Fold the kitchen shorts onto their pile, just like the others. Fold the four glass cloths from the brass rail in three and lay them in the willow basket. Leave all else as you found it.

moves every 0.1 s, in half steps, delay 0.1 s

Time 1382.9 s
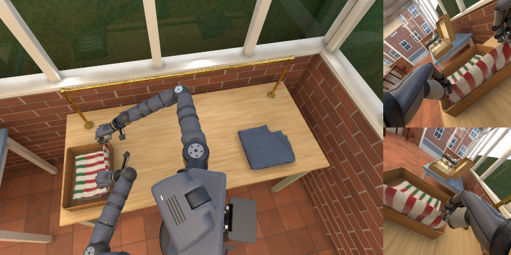C560 R388775382475596486405472483000t517543622i522557625m504552624r488551621l473552609e495710416 L399776331472596509596528502000t514461625i520450626m504450625r487453622l472451610e420735248

hold
hold
hold
R494492499 L494494497
R487486495500500502500e490490499 L487486495
R479478494500500504500 L479478494500500502500
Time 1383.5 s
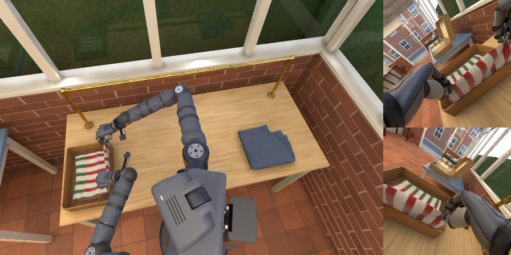C560 R387774382474596485405472483000t517543622i522557625m504552624r488551621l473552609e494709415 L398776331472596509596528502000t514461625i520450626m504450625r487453622l472451610e419734247

R473470493500500504500 L473470495498500504500
R467464494500500504500 L467464494499498506500
R463460492499500506500 L463460492501498506500
R461458491499500506500 L461458491501500506500
R461458491499502506500 L460458489501500506500
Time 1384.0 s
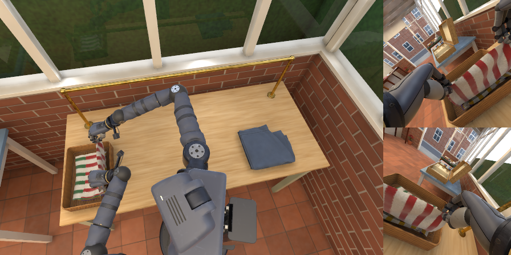C560 R378764380470594485407467483000t517543622i522557625m504552624r488551621l473552609e489707414 L389766329468594508595532503000t514461625i520450626m504450625r487453622l472451610e417729245

R461458491499502506500 L462458488501500506500e489470489
R461458491499500506500 L461458491501500506500
R461456493499500506500 L459458491501500506500
R461458491499500506500 L459458491501498506500
R459458491499502506500 L459458491501498506500
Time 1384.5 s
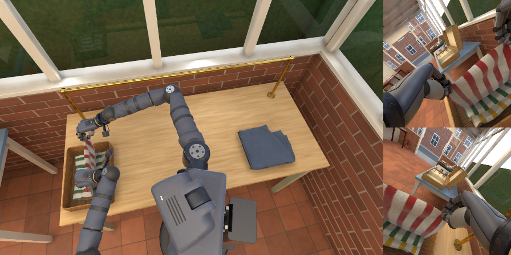C560 R367753378465592484409462484000t517543622i522557625m504552624r488551621l473552609e482706412 L377754326463592508593537503000t514461625i520450626m504450625r487453622l472451610e414722242

R459458491497502504500e466486486 L461458491501500506500
R459460491497500504500e468486486 L458462489503500506500
R459462491497500506500e470490485 L458462489503500506500
R457468491499500506500 L459466491501500506500
R452468490499502506500 L457468491501500506500
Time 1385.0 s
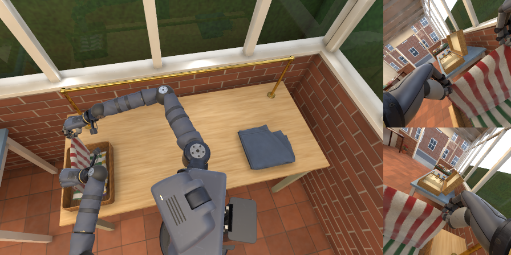C560 R357743375461590482410458486000t517543622i522557625m504552624r488551621l473552609e473703408 L367745324459591509591541504000t514461625i520450626m504450625r487453622l472451610e413717239

R448470490 L456472489501498506500
R446476488500500504500 L456476489e497480494
R442486487500500504500 L452484490500500504500
R442496487 L450494488
R448506488 L459508491
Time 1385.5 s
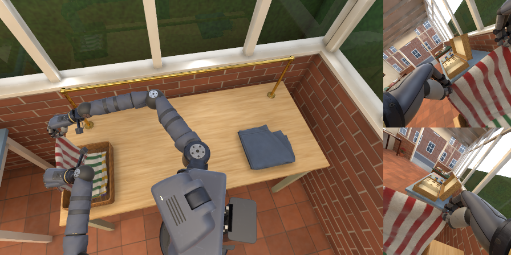C560 R342737372458589482412455486000t517543622i522557625m504552624r488551621l473552609e460704400 L355739322455589509589545504000t514461625i520450626m504450625r487453622l472451610e412713238

R461516493 L469516494
R490528499500500498500 L494528499500500498500
R519534506502500496500e511502509 L519534504500500496500
R542530511502500496500e531492524 L537530510502500496500
R554522512502500496500 L548524510500502496500
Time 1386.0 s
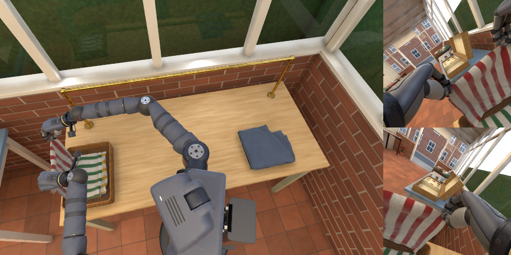C560 R340745372460590482411457486000t517543622i522557625m504552624r488551621l473552609e459706399 L353746321457590510590543505000t514461625i520450626m504450625r487453622l472451610e413717238

R556526509502500496500 L547526508499502494500e502514500
R549528508502500496500 L541528507499500494500e503510506
R545536509503498494500 L539536507499500494500e503514508
R543538509503498494500 L539540509497500494500
R543538509503500494500 L539538509497500492500
